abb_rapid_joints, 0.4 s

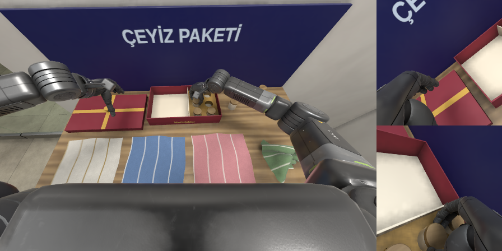R joints 60 28 -73 87 50 -55 21, 535 -45 68, 0 -1 -100, 79 62 0, 37, tips 14 20 124, 24 72 125, 6 72 126, -10 43 56, -22 42 51. L joints 113 77 -117 132 57 -63 64, 401 294 212, 0 0 -100, -100 0 0, 96, tips 15 12 123, 21 -106 124, 4 -106 125, -13 -107 122, -28 -104 102. Torso joints 340. Base. Head 0 60. Camera 64 2 614, 49 0 -87, 0 -100 0
T_ROB_R: MoveAbsJ [59.9,27.9,-72.9,87.0,50.4,-55.0,20.9], vmax, fine, tool0;
T_ROB_R: g_MoveTo 37.4;
T_ROB_R: Set_thumb [14.4,19.7,124.2];
T_ROB_R: Set_index [23.8,71.7,125.1];
T_ROB_R: Set_middle [6.4,72.4,125.6];
T_ROB_R: Set_ring [-10.0,42.8,55.7];
T_ROB_R: Set_little [-21.7,41.6,51.2];
T_ROB_L: MoveAbsJ [113.1,76.8,-117.4,131.9,56.7,-62.8,64.3], vmax, fine, tool0;
T_ROB_L: g_MoveTo 96.0;
T_ROB_L: Set_thumb [15.1,12.0,123.1];
T_ROB_L: Set_index [21.1,-105.7,124.2];
T_ROB_L: Set_middle [4.0,-106.2,125.3];
T_ROB_L: Set_ring [-12.5,-106.9,121.5];
T_ROB_L: Set_little [-28.1,-104.4,102.2];
Set_torso [340.2];
Set_base [0.0,0.0,0.0];
Set_head [0.0,59.9];

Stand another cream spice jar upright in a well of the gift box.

T_ROB_R: MoveAbsJ [59.6,27.8,-73.0,86.8,50.2,-54.6,20.8], vmax, fine, tool0;
T_ROB_R: g_MoveTo 22.8;
T_ROB_R: Set_thumb [15.3,33.2,121.8];
T_ROB_R: Set_index [22.8,64.8,124.2];
T_ROB_R: Set_middle [6.3,64.9,123.6];
T_ROB_R: Set_ring [-10.1,43.0,55.3];
T_ROB_R: Set_little [-21.0,40.8,51.9];
Set_base [0.1,0.0,0.0];
